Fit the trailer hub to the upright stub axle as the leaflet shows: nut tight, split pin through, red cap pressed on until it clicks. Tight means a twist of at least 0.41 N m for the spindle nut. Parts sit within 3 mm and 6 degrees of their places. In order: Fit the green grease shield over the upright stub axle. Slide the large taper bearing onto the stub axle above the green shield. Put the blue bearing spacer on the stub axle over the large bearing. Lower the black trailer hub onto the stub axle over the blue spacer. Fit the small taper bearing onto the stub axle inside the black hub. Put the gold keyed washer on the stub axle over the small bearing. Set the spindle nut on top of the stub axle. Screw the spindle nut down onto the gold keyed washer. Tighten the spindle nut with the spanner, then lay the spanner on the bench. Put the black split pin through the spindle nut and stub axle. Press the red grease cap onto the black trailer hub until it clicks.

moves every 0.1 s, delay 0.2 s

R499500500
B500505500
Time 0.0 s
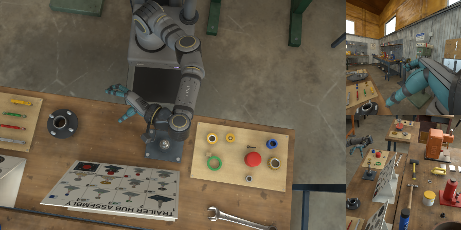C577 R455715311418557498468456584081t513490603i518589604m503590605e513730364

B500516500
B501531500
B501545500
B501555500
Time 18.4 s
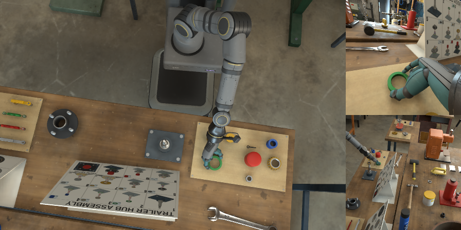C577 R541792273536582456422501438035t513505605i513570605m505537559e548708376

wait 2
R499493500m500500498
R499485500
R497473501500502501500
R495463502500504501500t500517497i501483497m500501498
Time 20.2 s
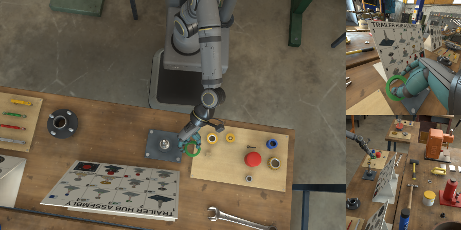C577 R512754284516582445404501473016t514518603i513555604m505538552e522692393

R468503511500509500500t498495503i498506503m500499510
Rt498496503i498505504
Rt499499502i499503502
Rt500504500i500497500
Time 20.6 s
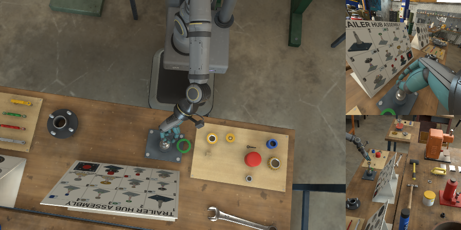C577 R496754290508582443401501488000t514529602i514546603m505537555e519691396

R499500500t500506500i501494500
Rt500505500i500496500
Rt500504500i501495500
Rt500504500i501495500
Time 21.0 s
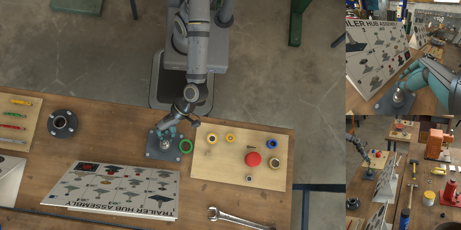C577 R494754291507582443401501490001t513529604i513548605m505537562e519691396

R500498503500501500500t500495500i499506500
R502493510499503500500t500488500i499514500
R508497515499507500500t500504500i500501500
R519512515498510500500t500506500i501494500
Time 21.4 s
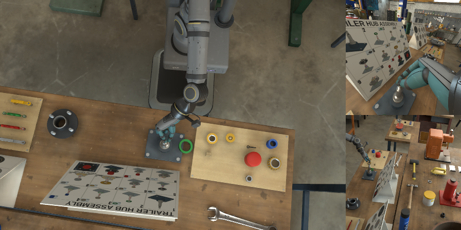C577 R494754291506582443401501490000t513532605i514545606m505537562e519691397

R528530510498513500500t500507500i501492500
R532543503498514500500t500504499i500494498
R532550498498515501500t500499500i500500499
R530552495498515501500t499486502i498514502
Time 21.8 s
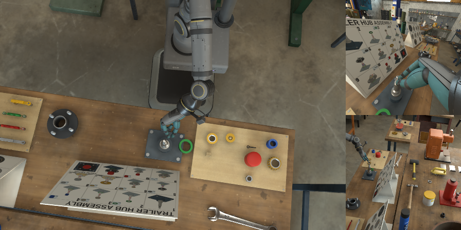C577 R499756295501581441400501499000t513533605i514546606m505537562e519691398

R527550493498514501500t500470501i498530501
R522544493499512500500t500467499i499533499
R516536495499510500500
R511528496499508500500
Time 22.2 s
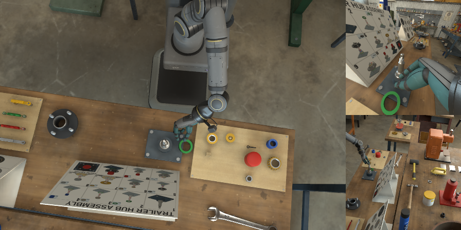C577 R509772294490579440401500516014t512521606i512558608m505537562e529695386

R507520497t500495499
R504513498499503500500
R501507499
R500503500500501500500
